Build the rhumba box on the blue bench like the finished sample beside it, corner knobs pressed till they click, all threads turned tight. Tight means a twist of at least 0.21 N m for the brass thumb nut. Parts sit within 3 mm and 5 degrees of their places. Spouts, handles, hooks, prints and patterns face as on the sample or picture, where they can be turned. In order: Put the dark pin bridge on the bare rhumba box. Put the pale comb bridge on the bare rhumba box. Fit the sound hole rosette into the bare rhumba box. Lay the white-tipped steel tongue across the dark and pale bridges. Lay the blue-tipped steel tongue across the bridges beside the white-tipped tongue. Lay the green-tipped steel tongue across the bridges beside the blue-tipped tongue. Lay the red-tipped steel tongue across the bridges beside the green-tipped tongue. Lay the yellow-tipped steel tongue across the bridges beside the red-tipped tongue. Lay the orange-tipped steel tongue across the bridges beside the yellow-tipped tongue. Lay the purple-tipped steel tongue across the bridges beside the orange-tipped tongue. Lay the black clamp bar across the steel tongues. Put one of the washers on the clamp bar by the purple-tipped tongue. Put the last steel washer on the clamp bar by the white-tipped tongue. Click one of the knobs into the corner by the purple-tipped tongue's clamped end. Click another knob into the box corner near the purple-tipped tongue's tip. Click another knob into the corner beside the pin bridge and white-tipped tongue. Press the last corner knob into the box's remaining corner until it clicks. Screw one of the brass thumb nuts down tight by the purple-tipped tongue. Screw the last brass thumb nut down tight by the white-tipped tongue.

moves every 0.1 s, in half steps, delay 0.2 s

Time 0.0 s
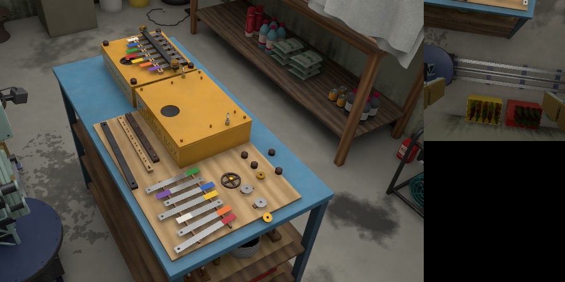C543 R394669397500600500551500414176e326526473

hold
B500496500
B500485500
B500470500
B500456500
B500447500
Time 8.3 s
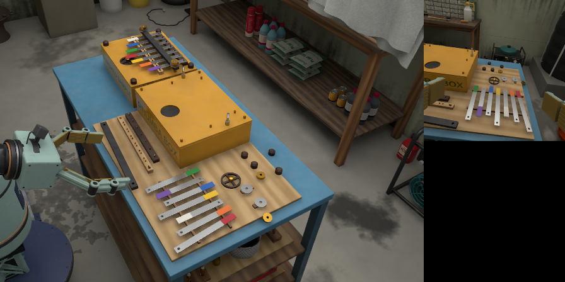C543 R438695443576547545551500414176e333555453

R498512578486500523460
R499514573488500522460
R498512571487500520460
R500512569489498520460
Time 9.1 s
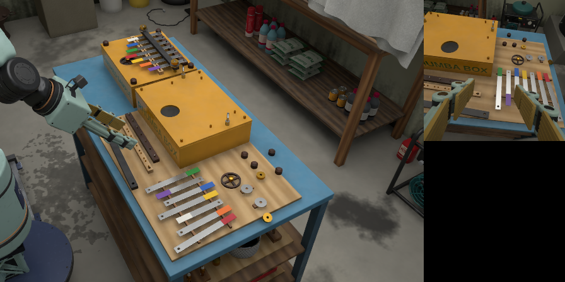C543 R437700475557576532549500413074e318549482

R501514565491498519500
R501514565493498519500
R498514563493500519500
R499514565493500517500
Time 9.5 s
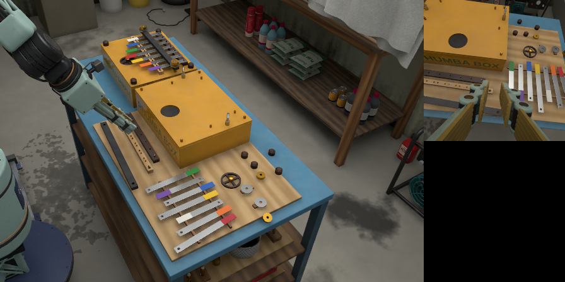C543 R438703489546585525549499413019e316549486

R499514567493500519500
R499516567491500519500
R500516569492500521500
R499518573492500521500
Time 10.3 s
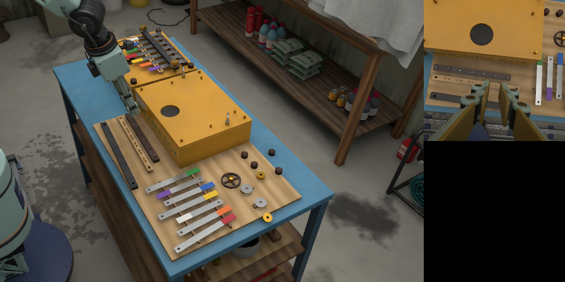C543 R438710517521597510548499412020e331551494

R499530565496500520500
R498528549496500516500
R499526532499500511500
R499520517
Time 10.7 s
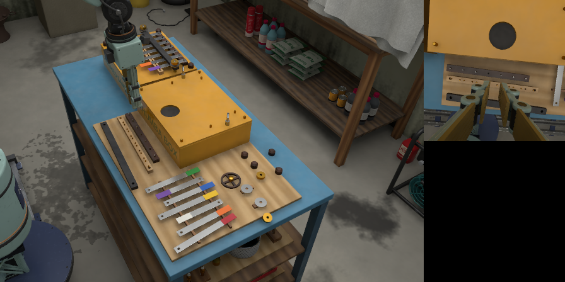C543 R437715534505600501548498412020e347555504

hold
R500504500
hold
hold
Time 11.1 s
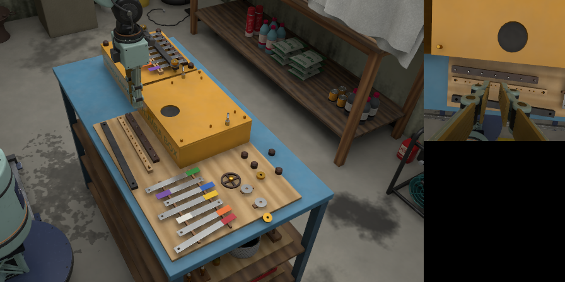C543 R437720538500600499548499412020e354558508

R500514500
R502532499
R504556501
R504570501
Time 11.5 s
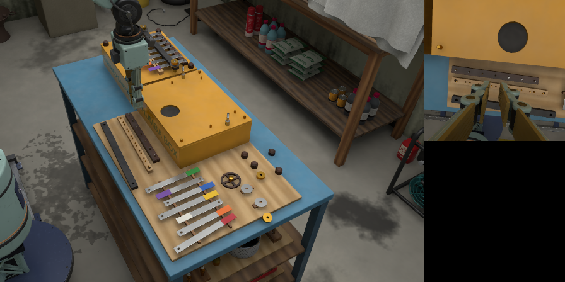C543 R437720538500600500548500412020e354558508

R504580501
R502578499
R502566499
R502554499
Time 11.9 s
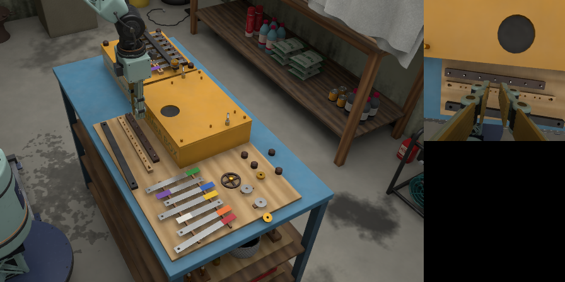C543 R438734538500600500548500412019e364562511

R502536499
R500522500
R500508500
hold
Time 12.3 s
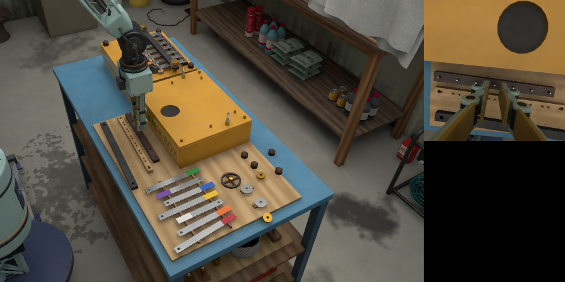C543 R439745538500600500548500412019e373566514

hold
hold
hold
R500518500
R500534500
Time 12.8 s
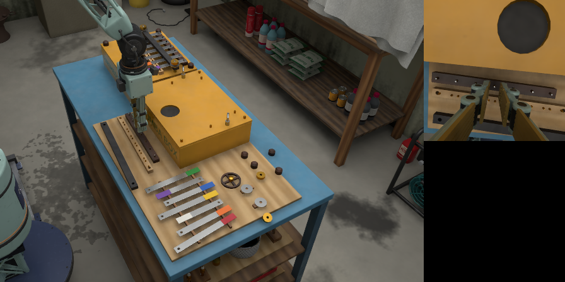C543 R439747538500600500548500412020e373567514

R500542500
R498532501
R500518500
R500506500500500500480
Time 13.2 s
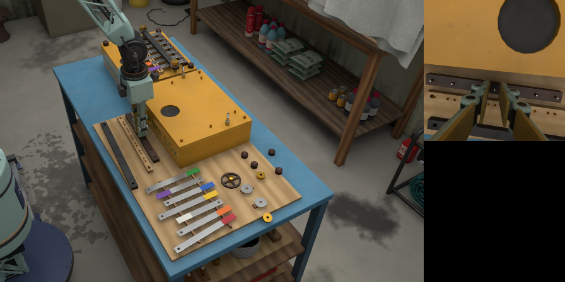C543 R439753538500600500548500412020e378569516

hold
hold
hold
hold
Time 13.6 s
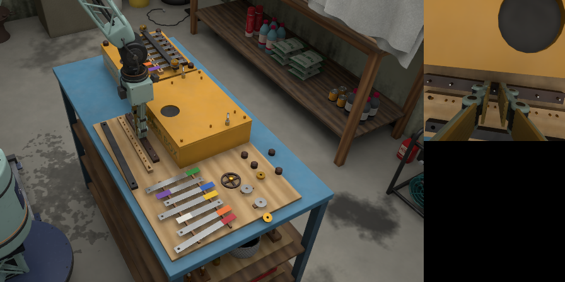C543 R439754538500600500548500412009e379570517

hold
R500498500
R500486500
R500468500
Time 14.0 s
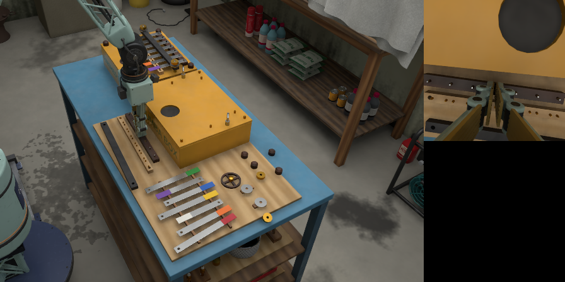C543 R439755538500600500548500412004e379570517

R500442500
R502422501
R505400503
R515388508
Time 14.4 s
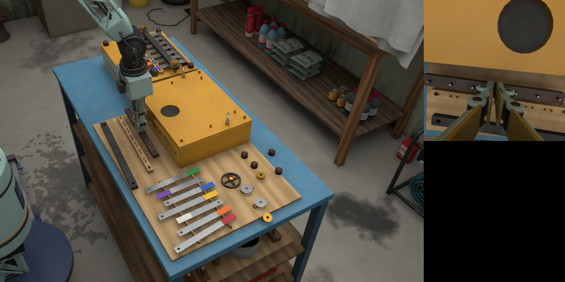C543 R439746538500600500548500412004e374567515

R534388515
R558398526
R578416537
R590430544500498500500
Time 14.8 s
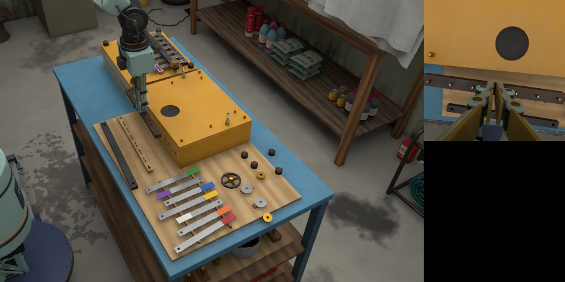C543 R443724540501600500548500412004e361561510

R602446547
R607458549
R612474552501498498500
R614486554
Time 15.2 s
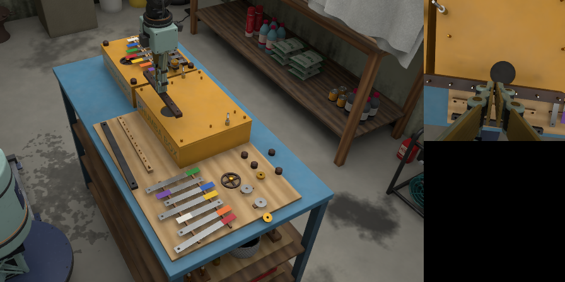C543 R462710549499600500548500412004e366563513

R616496553501498498500
R614506554
R612520552503498495500
R605534550
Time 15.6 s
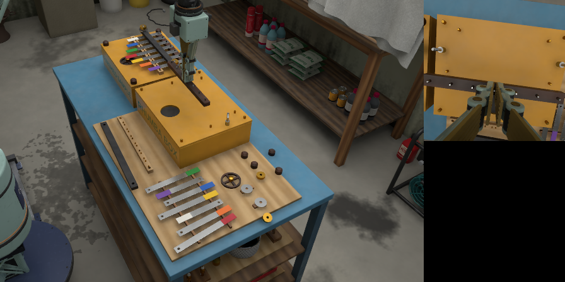C543 R484706559498600499549500413004e383573520

R588546543
R569554534501498496500
R546552522
R529550514
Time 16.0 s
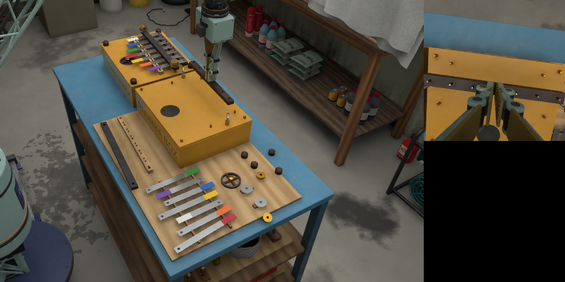C543 R504713569498600499550501413004e400587528

R512538507
R505526503
R500512500501500498500
hold
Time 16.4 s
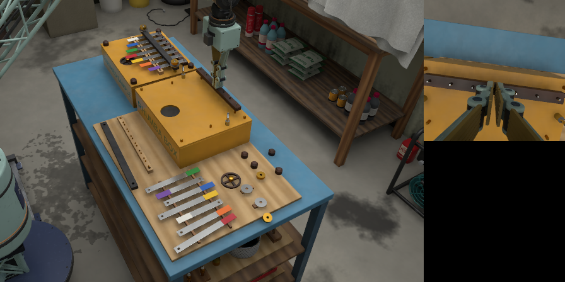C543 R509722571499600499551500414004e407594531

hold
hold
R500504500
R502508499
R502510499
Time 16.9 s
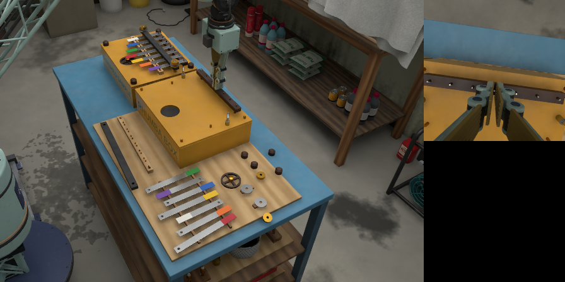C543 R509723571500600500551500414004e407594531

R500510500
R498512501
R500514500
R500514500
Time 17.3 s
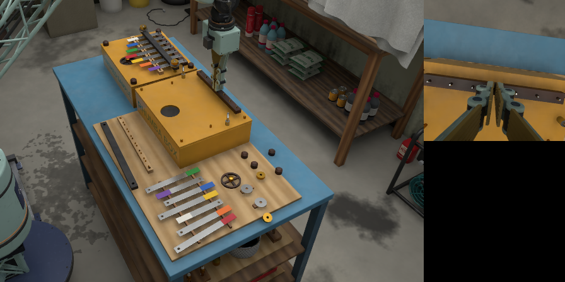C543 R509724571500600500551500414004e408594531

R500510500
R500506500
hold
hold
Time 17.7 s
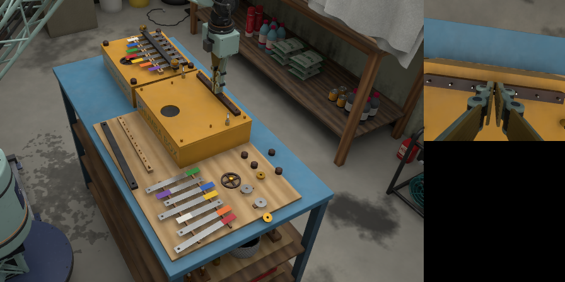C543 R509728571500600500551500414004e408595531

R500502500500500500510
R500502500500500500509
hold
hold
R500494500
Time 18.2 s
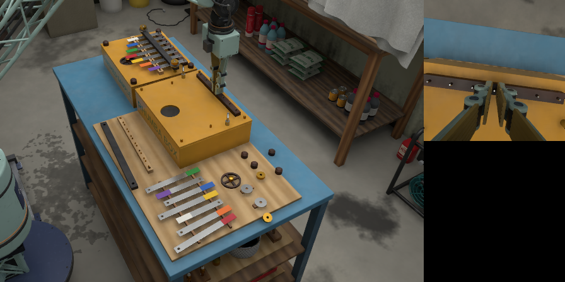C543 R509728571500600500551500414016e409595531

R500478500
R488460493500492500500
R467448481500480500500
R440448466500466500500
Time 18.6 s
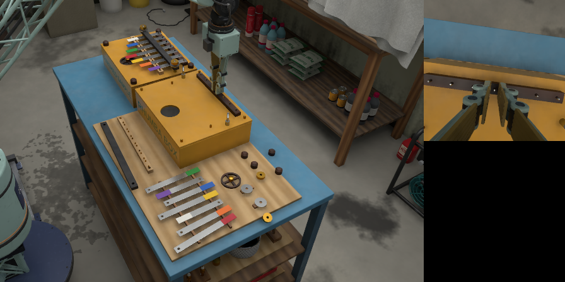C543 R509726571500600500551500414015e408595531

R413456453500452500500
R395472444500442500519
R387484438499436502500
R387496436499434502500
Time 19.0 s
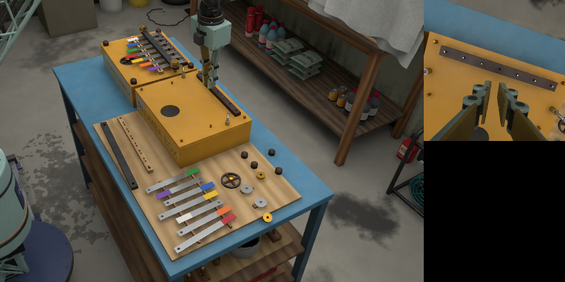C543 R498716565501600500569500427015e396583526

R387506438497434505500
R387514438497436505500
R390524439497436505500
R389532437497438503500
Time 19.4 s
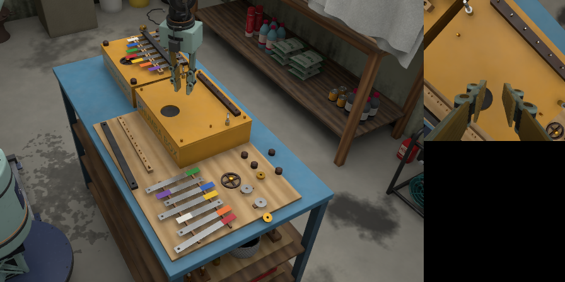C543 R475715552502600501594498466034e378570517

R394540440497440503500
R400552444497442505500
R410564450497448505500
R423574458497456505500
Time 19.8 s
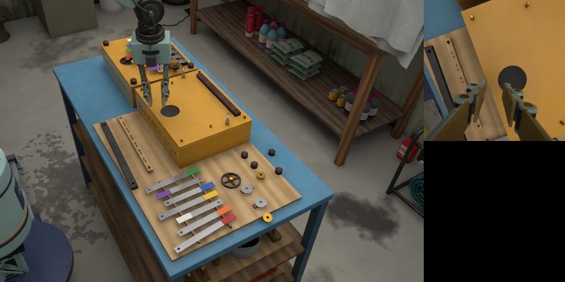C543 R452721540502600501599498510034e364562510

R440576468499468502500
R462572478499478502500
R478562488499488502500
R490548495499494502500
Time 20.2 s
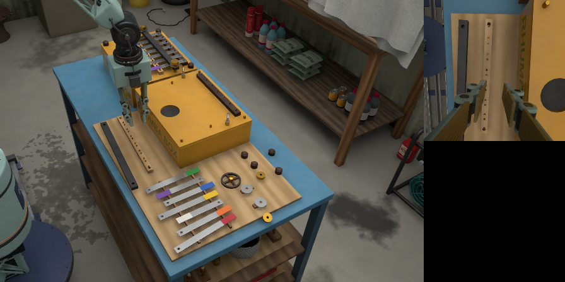C543 R436736531501600501591498541034e362561508

R495532497499498502500
R499518498
hold
hold
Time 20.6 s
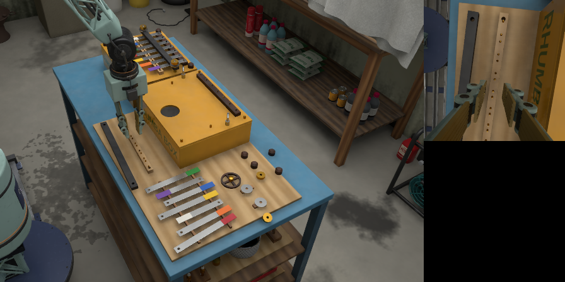C543 R433746529500600501588500547034e369564509

hold
hold
R500514500
R500528500
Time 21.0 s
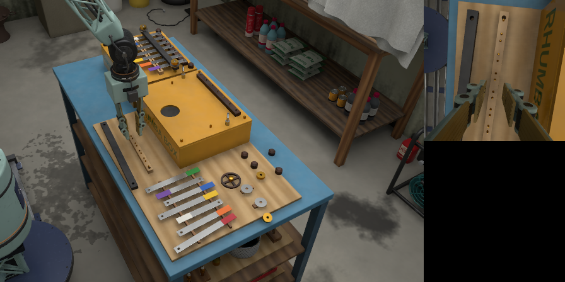C543 R433747529500600500588500547034e370564510

R500540500
R499542498
R500536500
R500526500
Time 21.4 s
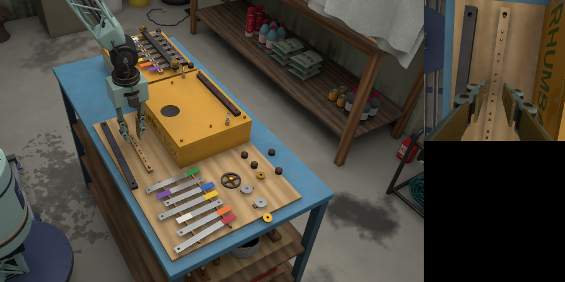C543 R433753529499600500588500547034e374567511

R500512500
R500504500499500498479
hold
hold
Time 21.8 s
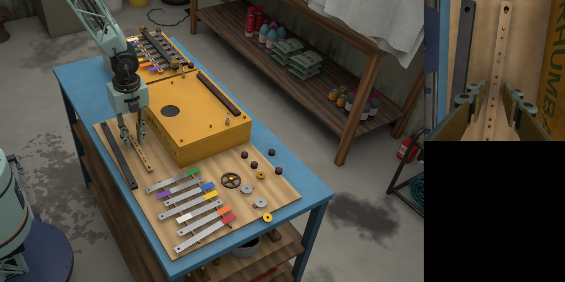C543 R433758529500600500588500547034e379569512

hold
hold
hold
R500496500500500500493
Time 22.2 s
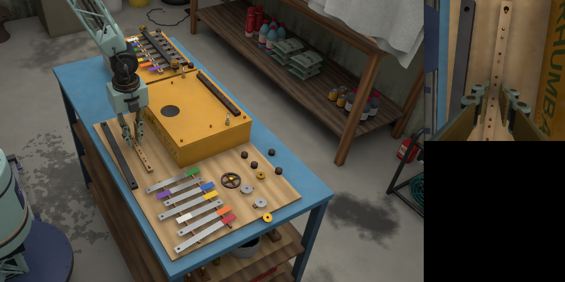C543 R433758529500600500588500547018e379569513

R500484500500500500504
R500464500
R502438501
R509418503
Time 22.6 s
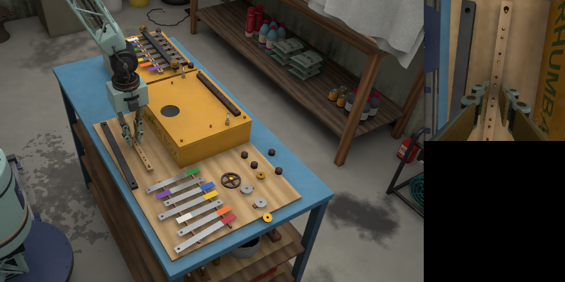C543 R433756529500600500588500547018e378569512

R525400513
R543394525
R565402537499498502500
R585418546501496502500
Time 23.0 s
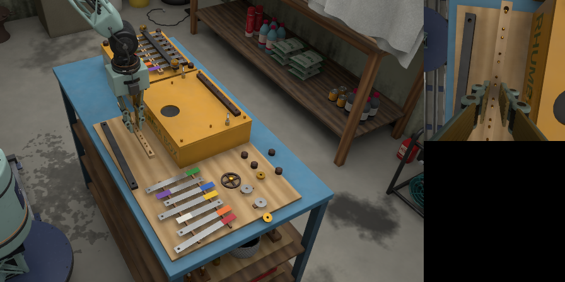C543 R436738531501600500588499547018e366562509

R601440553
R607456558502498499500
R612476560501498498500
R612490560501496498500
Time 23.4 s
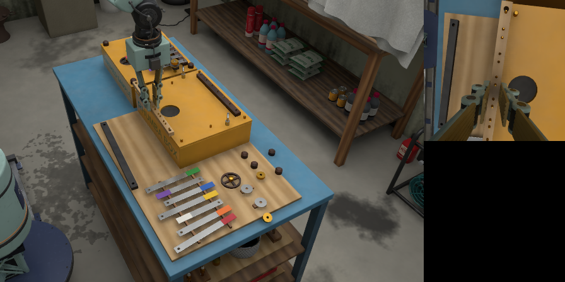C543 R453721540499600500588501548018e365562510

R602504555
R587516547
R565526537
R550532527503498495500
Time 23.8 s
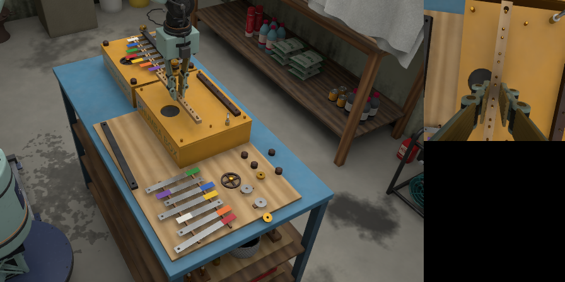C543 R474719551497600499587503550018e380571517

R530528516
R515522508
R503512503
hold
